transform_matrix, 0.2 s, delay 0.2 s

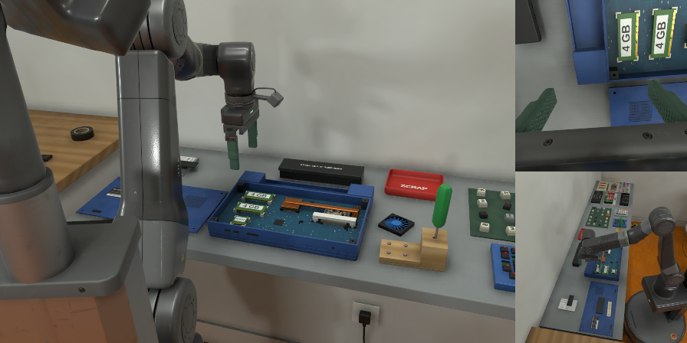R 553 -129 932, 0 1 -100, -94 33 0, 110. Base. Camera -486 -192 1438, 88 3 -47, 0 -100 -5
matrix: -0.330 -0.944 -0.001 0.553 -0.944 0.330 0.009 -0.129 -0.008 0.003 -1.000 0.932; gripper: 0.110
base: 0.000 0.000 0.000

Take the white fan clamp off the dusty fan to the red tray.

matrix: -0.330 -0.944 -0.004 0.487 -0.944 0.330 0.005 -0.205 -0.003 0.006 -1.000 0.934
base: 0.000 0.000 0.001
